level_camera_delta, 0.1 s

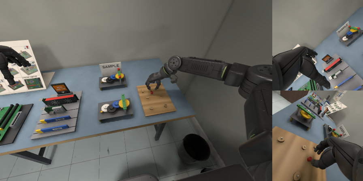R 100 472 456, 0 100 0, -98 0 18, 24, tips 12 21 104, 20 58 105, 5 58 105, -8 34 55, -18 33 50. L -391 226 294, 0 100 0, 21 0 -98, 81, tips 13 10 103, 18 -89 104, 3 -90 105, -11 -90 102, -24 -88 86. Base. Head -12 47. Camera 529, 0 73 68, 100 0 0

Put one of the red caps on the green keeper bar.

R500509500500500500501t500500500i500500500m500500500r500500500l500500500 L500500500 B500500500 E501499
